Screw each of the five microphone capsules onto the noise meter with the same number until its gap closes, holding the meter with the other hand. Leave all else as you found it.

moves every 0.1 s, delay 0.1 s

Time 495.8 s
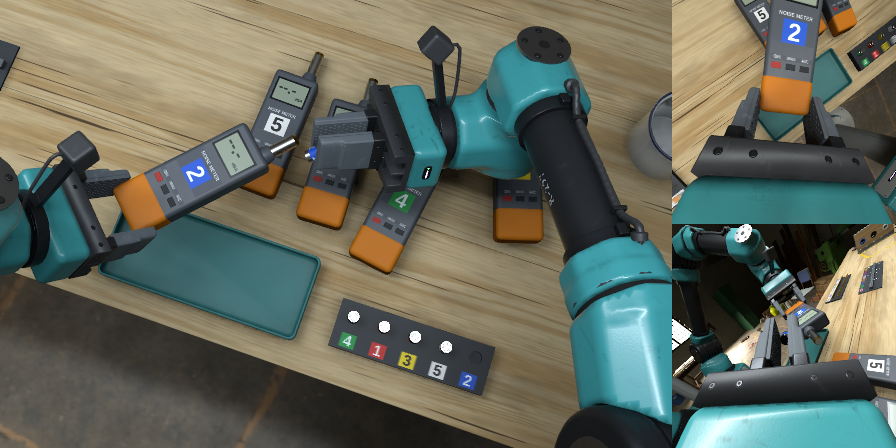C578 R493679306403480484477539589012 L448694292562572529545498411054

L502500512495483504500
L502501512496483504500
L503500512496482503500
L503500512496482503500
L503500511497483503500
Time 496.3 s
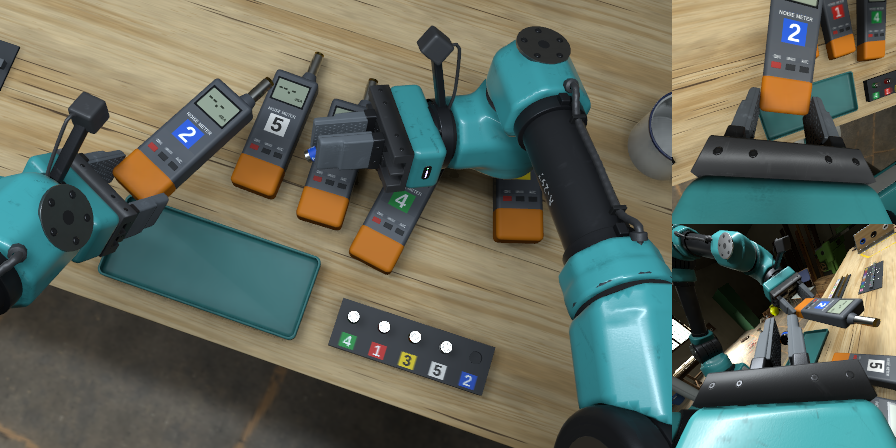C578 R493679306403480484477539589012 L448695299543581540574494433054

L502500511499484502500
L502499510499486501500
L502499509499487501500
L503500508500487502500
L503500507500487501500
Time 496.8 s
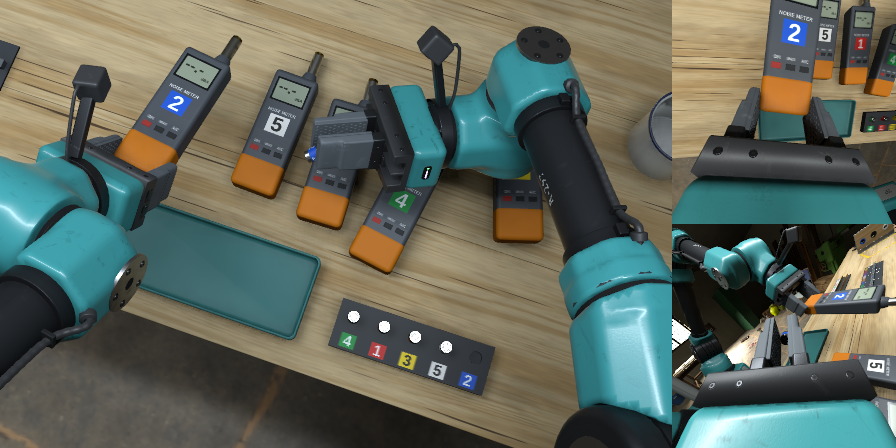C578 R493679306403480484477539589012 L449695304527585546590496456054

L503500508500487501500
L502500509500486501500
L502501509501485501500
L501501510502484501500
L501505511502482501500
